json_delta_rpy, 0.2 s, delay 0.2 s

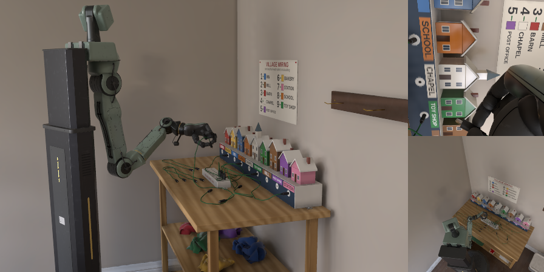R 533 -236 188, -9 -87 -48, 89 -29 35, 0, tips 24 42 129, 25 65 131, 8 55 76, -14 52 68. Base. Camera -1096 -1793 613, 70 69 -17, 70 -71 -2

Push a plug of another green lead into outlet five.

{"arm": {"position": {"x": -4.4, "y": -23.2, "z": -29.9}, "rotation": {"roll": 0.4, "pitch": 4.4, "yaw": -3.1}}}
